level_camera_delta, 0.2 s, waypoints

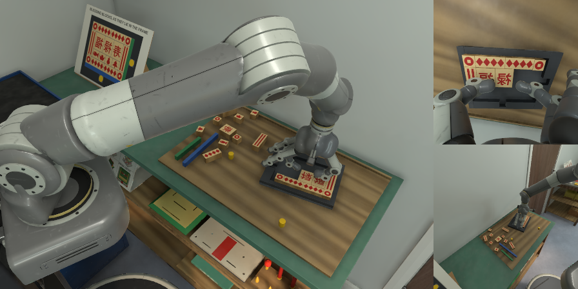R 265 746 673, -3 100 2, -90 -4 43, 39, tips 0 -32 158, 30 121 160, 0 30 160, -30 123 158. Camera 805, 0 68 73, 100 0 0

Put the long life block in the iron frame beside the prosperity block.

R479495521499488500501t500500500i500504498m500500500r500500500
